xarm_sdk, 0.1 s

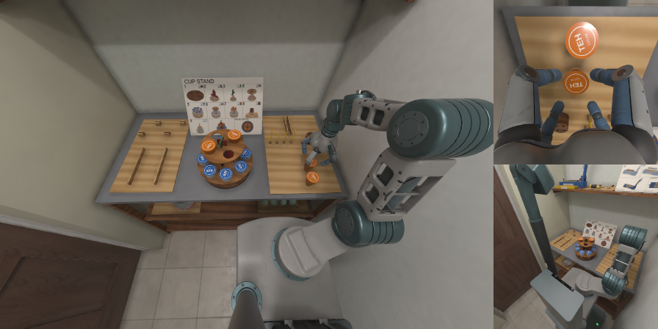R 445 -158 115, 0 0 -100, 70 71 0, 74, tips 0 -46 158, 47 0 157, 0 47 157, -46 0 157. Base. Camera 10 162 730, 54 -1 -84, -2 -100 0
arm.set_servo_cartesian([444.8, -157.6, 114.6, 179.8, 0.2, 135.2])
arm.set_gripper_position(392)
arm.move_thumb(0.0, -46.3, 157.5)
arm.move_index(47.0, 0.0, 157.5)
arm.move_middle(0.0, 46.7, 157.2)
arm.move_ring(-46.5, 0.0, 157.3)
base.move(0.0, 0.0, 0.0)

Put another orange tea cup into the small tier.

arm.set_servo_cartesian([444.8, -157.0, 110.6, 179.9, 0.3, 135.2])
arm.set_gripper_position(393)
arm.move_thumb(0.0, -47.2, 157.5)
arm.move_index(47.6, 0.0, 157.4)
arm.move_middle(0.0, 46.6, 157.0)
arm.move_ring(-46.2, 0.0, 157.3)
